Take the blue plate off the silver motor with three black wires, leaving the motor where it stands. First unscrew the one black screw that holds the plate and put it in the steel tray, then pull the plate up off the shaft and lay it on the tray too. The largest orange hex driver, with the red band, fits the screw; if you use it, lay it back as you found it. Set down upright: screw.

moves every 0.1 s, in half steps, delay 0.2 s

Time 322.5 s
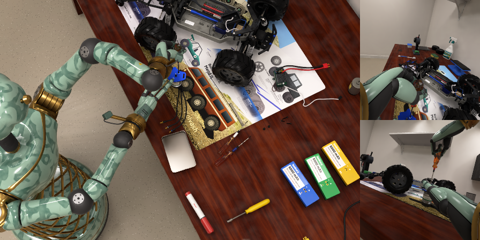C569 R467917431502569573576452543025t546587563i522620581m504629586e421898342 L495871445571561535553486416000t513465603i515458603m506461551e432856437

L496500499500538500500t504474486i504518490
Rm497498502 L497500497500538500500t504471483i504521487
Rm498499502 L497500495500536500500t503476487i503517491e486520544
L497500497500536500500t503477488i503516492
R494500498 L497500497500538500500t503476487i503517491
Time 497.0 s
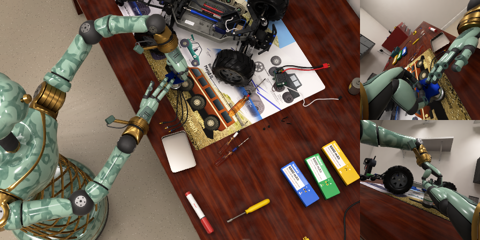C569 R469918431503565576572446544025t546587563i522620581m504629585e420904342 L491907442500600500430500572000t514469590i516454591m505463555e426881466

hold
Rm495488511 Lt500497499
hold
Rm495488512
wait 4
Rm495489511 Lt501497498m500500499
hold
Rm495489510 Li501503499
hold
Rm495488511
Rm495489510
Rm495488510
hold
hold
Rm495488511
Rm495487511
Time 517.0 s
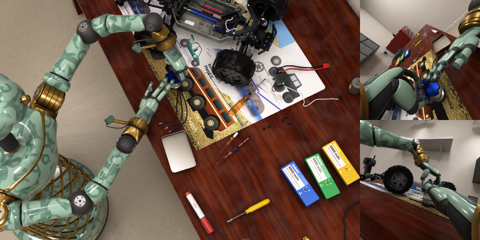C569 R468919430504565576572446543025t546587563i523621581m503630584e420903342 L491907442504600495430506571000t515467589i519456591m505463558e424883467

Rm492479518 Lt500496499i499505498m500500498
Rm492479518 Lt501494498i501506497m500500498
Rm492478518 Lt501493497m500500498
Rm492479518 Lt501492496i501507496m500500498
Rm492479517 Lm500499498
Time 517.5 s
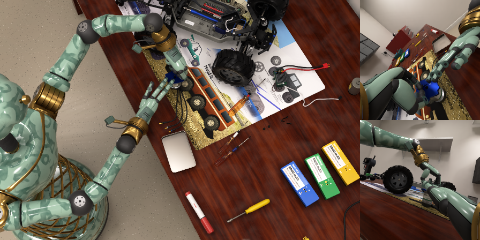C569 R468918430504565576572446543025t546587563i523621581m504630584e420904342 L491907442504600495430506571000t515468590i516456591m505463555e424883467

Li501507495
Rm492478517 L500500500
L500498500
L499496502
hold
Rm493478518
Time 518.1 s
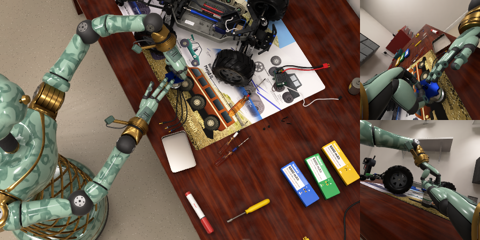C569 R468918430504565576572446543025t546587563i523621581m504630585e420904342 L491907442504600495430506571000t516468589i516456591m505462552e424883467

hold
Rm493477518
L500500500
hold
hold
L500498500
Rm493476518
L498496499
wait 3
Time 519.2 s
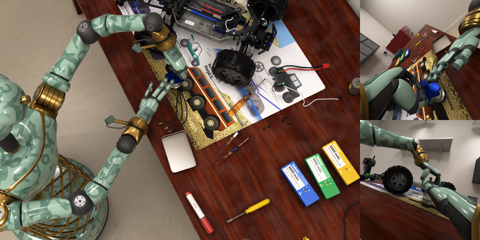C569 R469918430504565576572445543025t546587563i523621581m504629585e420904342 L491906442504600496430506571000t516468589i516456591m505462552e424882467

L498496499
Lt499496498i501505497
Rm492477518 Lt499498499i500503498
hold
Lm500500501
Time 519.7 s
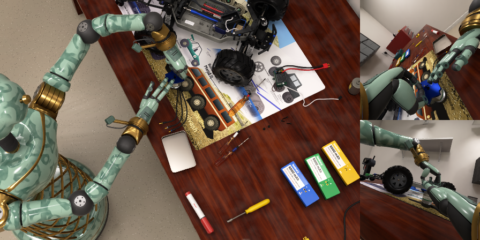C569 R469918430504565576572445543025t546587563i523621581m504629586e420903342 L491906442504600495430506571000t515468589i516456591m505462552e424882467

Rm492476518 Lt501497499
Lt500498499i500503499
R491510502 Lt500499500i500501500m500500499
R491508502e499496504 Lt500501500i500499500m500500499
R491504502496498507500e501488504 L498492499t500503500i500498500
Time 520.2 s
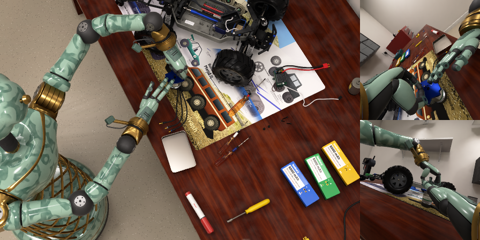C569 R469918430504565576572445543025t546587563i523621581m504629586e420903342 L491906442504600495430506571000t514468590i516456591m505462553e424882467

R494502500m492477517e499492504 L498484499502500501500t500505500i499492500m500500502
Re499496504 L496478499503500503500m500502506
R492512500 L496476499505500504500t500503501m500502507
Rm494480514 L494478498505500504500m500501506
R492514500m494481514 L494482498505500505500m500500505
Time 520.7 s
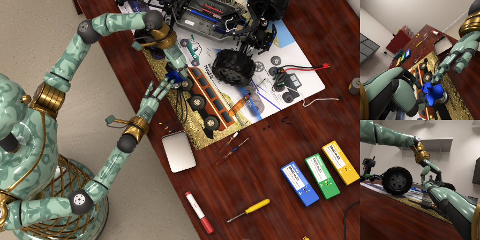C569 R469917430504565576572446543023t546587563i523621581m502626589e420901342 L491902442503600497430504571003t514472589i515449591m505463556e425880466

Rm494482513 L496490499m500500502
Lm500500502
Rm494483513 Lm500499501
hold
Rm494483513 L499500498
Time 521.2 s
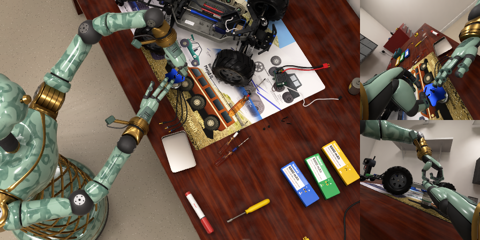C569 R469918430504565576572445544024t546587563i523621581m503627588e421901342 L490899442500600500430500572005t514473591i515448591m505464561e426876463

Rm494484513
hold
Rm494484513 L500504500500502500500
Rm494484513 L505510504500506500500
Rm494485513 L507518506501510498500
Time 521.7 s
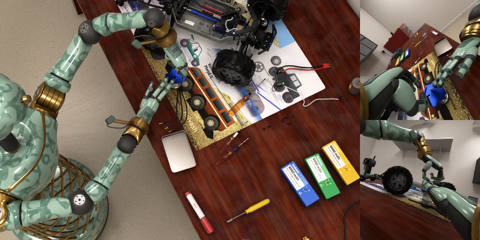C569 R469918430503565576572446544024t546587563i523621581m503628587e421901342 L490899442500600500430500572005t514473591i515448591m505463562e426876463

L507524504500510500500
R493510502m494485512 L505524504500506500500
L502520501
L498516499
Rm493486512 L498512499
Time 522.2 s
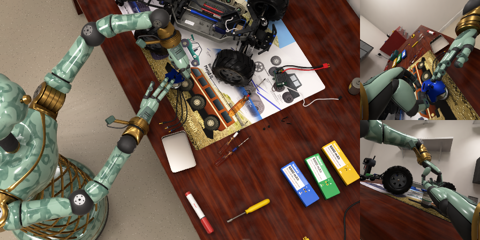C569 R469918430503565576572446544024t546587563i523621581m504628587e420902342 L492904443500600500435500576005t514473591i515448591m505463562e428878462

L498508499
hold
hold
L496500499
Rm493486512
L496502499
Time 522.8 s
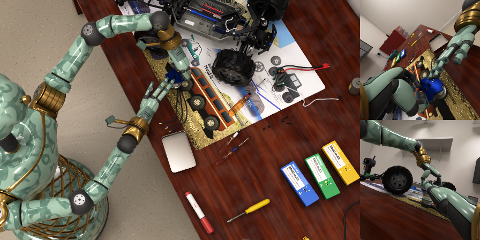C569 R469918430503565576572446544024t546587563i523621581m504628586e420902342 L492906443500600500435500576005t514473591i515448591m505463562e428879463

L496504499
hold
Lt501500500
hold
Li500500501
Rm493487512
hold
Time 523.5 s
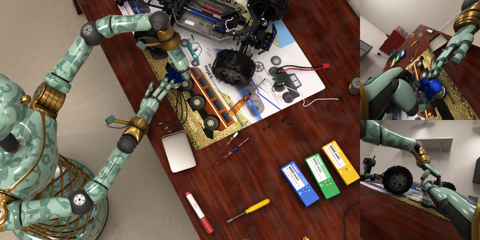C569 R469918430503565576572446544024t546587563i523621581m504628586e420902342 L492907443500600500435501576005t515473590i515448591m505463562e427879464

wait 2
R494508500m493487511
Lt500496500i501505500
hold
Lt500496500
Lt500497500i500505500
Lt500497500
Li500504500
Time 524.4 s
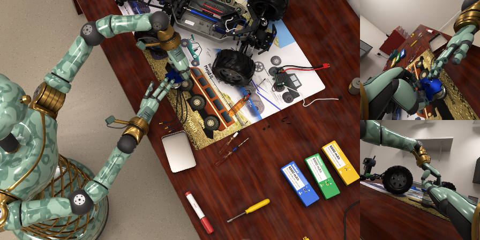C569 R469918430503565576572446544025t546587563i523621581m504629586e420902342 L492907443500600500435501576000t515470590i516452591m505463562e427879464

Lt500501500i500501500
Lt500499498i500502498m500500499
Lt500497498i500503498m500500497
hold
Lm500500497
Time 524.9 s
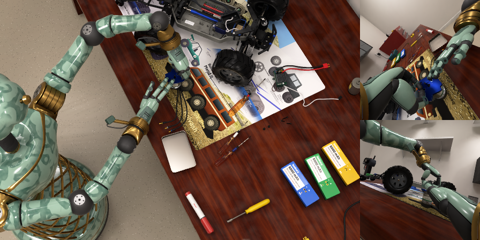C569 R469918430503565576572446544025t546587563i523621581m504629586e420902342 L492907443500600500435500576000t515469590i516455591m505463562e427879464

Lm500500497
Li501503499
Lm500500497
Rm492487512
hold
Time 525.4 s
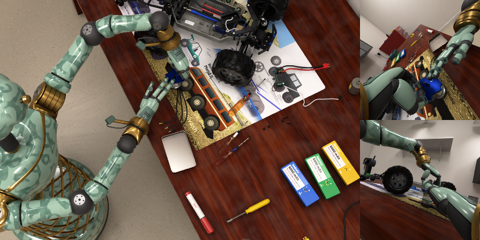C569 R469918430503565576572446544025t546587563i523621581m504629586e420902342 L492907443500600500435500576000t515468590i516455591m505463557e427879464

hold
L498500499
L498498499i500503498m500500499
L498494499
Rm493487511 L498492499
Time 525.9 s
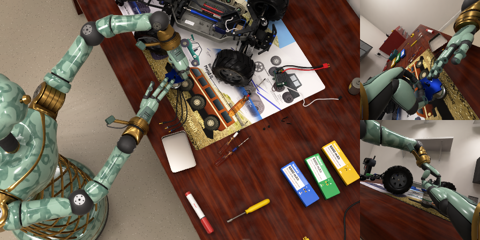C569 R469918430503565576572446544025t546587563i523621581m504629586e420902342 L492907443500600500435500576000t515468590i516455591m505463555e427879463

L498492499
L498492499
L499492498
L497494497
L496496499
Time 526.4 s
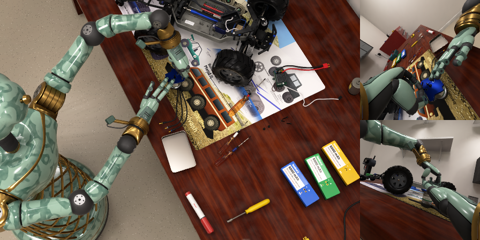C569 R469918430503565576572446544025t546587563i523621581m504629586e420902342 L492905443500600500435501576000t515468590i516455591m506463555e428878463

hold
hold
hold
R494502500 L498492499
R491498502 L498482499
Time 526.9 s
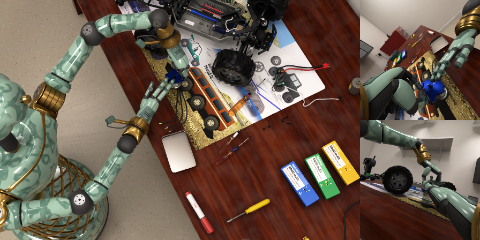C569 R469918430503565576572446544025t546587563i523621581m504629585e420902342 L492904443500600500435501576000t515468590i516455591m506463555e428878463

R491494502m493488511 L498478499
R492492500 L497476497
R490490497 L495474496500502500500
R490488491 L495472495
R491484479500502500500m497492507 L494470492500504500500
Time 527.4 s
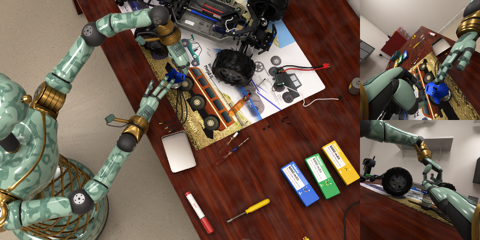C569 R469916430502566575573447544022t546587563i523621581m500624590e421899342 L492899443500600500436500576000t515468590i516455591m506463555e429875461

R489482464501504496500m499495505e505480462 L491468489499506498500e508492488
R487478451504504493500m499498502e503516445 L489474487499506498500e510490488
R489476443505508489500m505507494e498538439 L490482485500508500500
R497474437506510487500m506509492e495536445 L490486483500510500500
R504472435504510485500m506508492 L488492484498510499500
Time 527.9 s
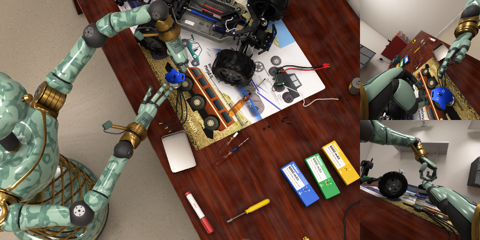C569 R468911422507564576572444541019t546587563i523621581m497617597e422897332 L491891441501600499439502580000t515468590i516455591m506463555e430871457

R511468430504510485500 L485494479499512498500
R517466426505510483500m501503497 L482494476499514498500
R521466425505512481500m500503496 L481494472497514497500
R525468432507512481500 L480496469497516497500
R532476447507512481500m500502497 L478498469497518497500
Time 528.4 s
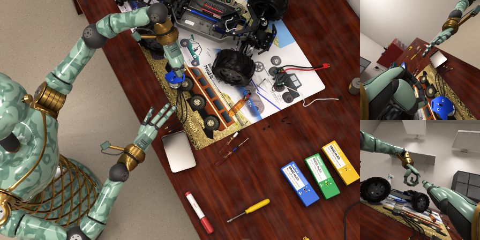C569 R473901402525558578566431530024t546587563i523621581m503628587e419903316 L489888435502600497449503586000t515468590i516455591m506463555e430870456

R536480460507512481500m500502497 L478498467496518499500
R541486474508514479500m500502497 L478498467496518499500
R545490488508514477500 L479498465497518497500
R549494495508516477500 L479498465497518497500
R551494498508516477500 L480500467499518498500
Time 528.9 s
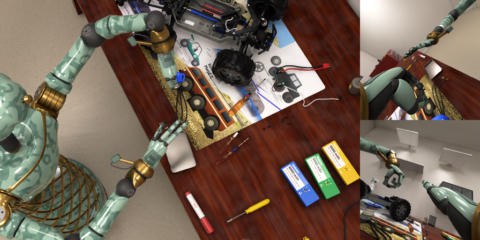C569 R485895390544545577554418517024t546587563i523621581m503627588e417907312 L484888426504600494465507593000t515468590i516455591m506463555e429871458

R548496501508516477500 L482500468499518498500
R541498503508514479500 L483502466496516499500
R531498502504510485500 L483504466496514499500
R518498501503508490500 L483506466497516497500t502497499i501504498
R506498500 L483508466497516497500
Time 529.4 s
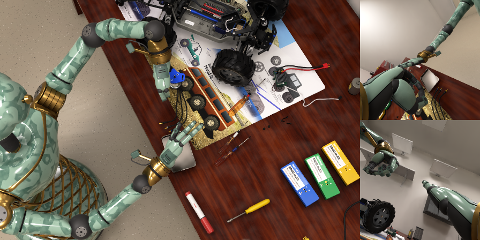C569 R499894391562529573538408504023t546587563i523620581m503627589e419913327 L480888417504599491481510598000t515468590i516455591m506463555e429871457

L484512467498516499500
L485514465498516499500
L483514464497514497500
L483516466497514497500
L483518466499516498500
